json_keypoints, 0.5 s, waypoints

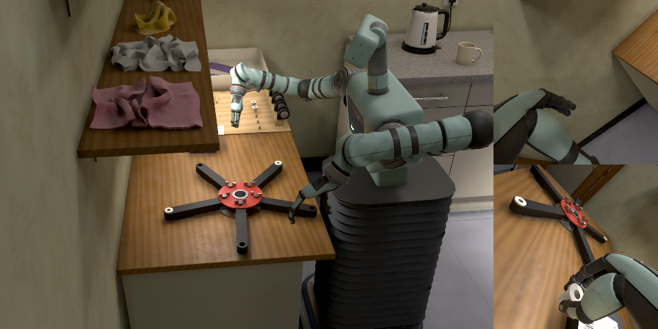R 472 -408 110, 5 3 -100, 34 94 4, 10, tips 13 27 104, 20 51 105, 5 50 105. L 360 469 312, 0 0 -100, -98 -18 0, 81, tips 13 10 103, 18 -89 104, 3 -90 105. Base. Camera 625 1495 1123, -9 -84 -54, -99 10 0
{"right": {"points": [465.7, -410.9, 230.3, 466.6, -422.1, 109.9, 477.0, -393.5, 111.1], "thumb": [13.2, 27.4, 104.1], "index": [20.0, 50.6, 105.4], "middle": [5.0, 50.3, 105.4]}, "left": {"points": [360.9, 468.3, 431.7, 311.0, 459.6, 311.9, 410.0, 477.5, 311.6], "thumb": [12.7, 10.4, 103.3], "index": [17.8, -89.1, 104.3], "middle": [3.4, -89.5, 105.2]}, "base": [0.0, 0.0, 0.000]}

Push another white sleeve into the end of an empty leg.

{"right": {"points": [578.7, -274.3, 226.2, 588.5, -276.5, 106.2, 595.3, -257.7, 108.0], "thumb": [13.8, 38.7, 101.2], "index": [18.9, 45.3, 103.3], "middle": [5.0, 44.6, 103.4]}, "left": {"points": [360.9, 468.9, 431.4, 311.1, 460.0, 311.5, 410.1, 477.9, 311.2], "thumb": [12.7, 10.3, 103.3], "index": [17.8, -89.0, 104.3], "middle": [3.4, -89.5, 105.3]}}
